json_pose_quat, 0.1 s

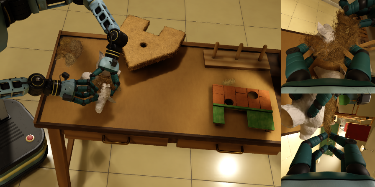R 586 243 189, 57 77 -29, 9 29 95, 0, tips 19 -7 130, 19 8 130, -19 6 130, -19 -6 130. L 542 311 127, 39 -69 -61, -65 -68 35, 63, tips 19 39 131, 19 -40 131, -19 -34 131, -19 34 131. Camera 1375 -338 1342, -45 47 -76, 67 74 7
{"right": {"position": [0.586, 0.243, 0.189], "rotation": [0.213, 0.211, 0.774, 0.558], "gripper": 0.000, "thumb": [0.019, -0.007, 0.130], "index": [0.019, 0.008, 0.130], "middle": [-0.019, 0.006, 0.130], "ring": [-0.019, -0.006, 0.130]}, "left": {"position": [0.542, 0.311, 0.127], "rotation": [0.304, 0.858, -0.263, 0.320], "gripper": 0.063, "thumb": [0.019, 0.039, 0.131], "index": [0.019, -0.040, 0.131], "middle": [-0.019, -0.034, 0.131], "ring": [-0.019, 0.034, 0.131]}}

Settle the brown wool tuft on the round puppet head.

{"right": {"thumb": [0.019, -0.004, 0.129], "index": [0.019, 0.002, 0.128], "middle": [-0.019, 0.002, 0.128], "ring": [-0.019, -0.002, 0.128]}, "left": {"rotation": [0.305, 0.858, -0.262, 0.320], "gripper": 0.048, "thumb": [0.019, 0.028, 0.130], "index": [0.019, -0.021, 0.129], "middle": [-0.019, -0.022, 0.129], "ring": [-0.019, 0.022, 0.129]}}
